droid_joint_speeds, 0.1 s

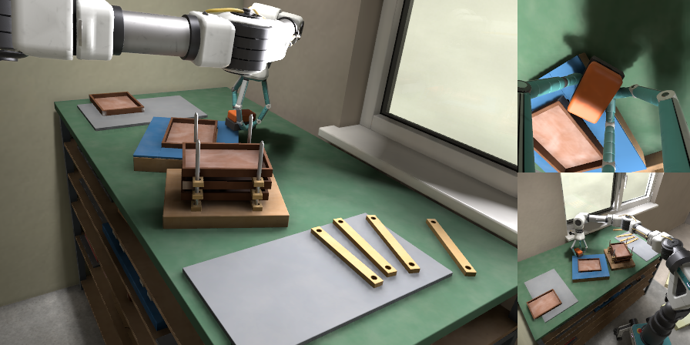R joints 80 70 -75 58 -89 88 -45, 572 -570 857, 3 11 -99, -84 -54 -9, 36, tips 0 -42 199, 5 15 194, -4 15 194. Torso joints 298. Base. Camera -606 -572 1290, 90 -4 -44, -1 -100 8

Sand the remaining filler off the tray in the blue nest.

[-0.20, 0.53, 0.03, 0.77, 0.13, -0.12, 0.24, 0.88, 0.000, 0.000, 0.000, 0.000, 0.000, 0.000, 0.000, 0.000, 0.000, 0.000, 0.000, 0.000, 0.00]
